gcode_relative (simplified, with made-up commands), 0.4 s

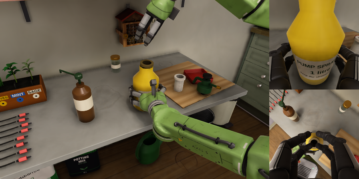R 603 58 285, 42 20 -88, 44 -90 0, 11, tips 18 -15 146, 18 12 146, -18 11 146, -18 -12 146. L 592 54 73, 83 -52 -20, -53 -85 0, 91, tips 18 55 147, 18 -52 147, -18 -51 147, -18 55 147. Base. Camera 185 495 479, 60 -57 -56, -69 -73 0

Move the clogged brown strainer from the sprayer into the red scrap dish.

T1 G91 G1 X-0.2 Y0.1 Z-12.9 A0.0 B0.0 C0.0 S60.4
T1 M100 (thumb) 0.0 -27.3 2.3
T1 M100 (index) 0.0 33.9 3.6
T1 M100 (middle) 0.0 35.5 3.5
T1 M100 (ring) 0.0 -33.5 3.5
T2 G91 G1 X0.0 Y0.0 Z0.0 A0.0 B0.0 C0.0 S76.5
